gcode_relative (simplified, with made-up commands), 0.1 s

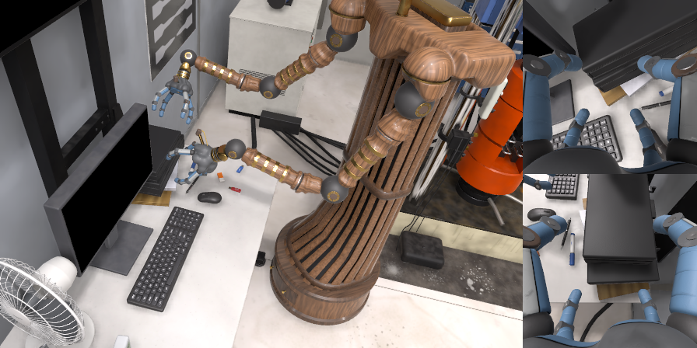R 733 -520 236, 44 58 -68, 36 -81 -46, 169, tips 0 -94 179, 95 0 179, 0 95 179, -95 0 179. L 770 -194 201, 65 -49 -58, -40 -87 29, 119, tips 0 69 179, 69 0 179, 0 -69 179, -69 0 179. Camera 1068 1127 1407, -34 -66 -67, -92 37 10

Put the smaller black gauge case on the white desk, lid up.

T1 G91 G1 X4.2 Y2.4 Z-0.7 A0.0 B0.0 C0.0 S169.6
T2 G91 G1 X3.5 Y-1.2 Z2.0 A0.0 B0.0 C0.0 S119.3
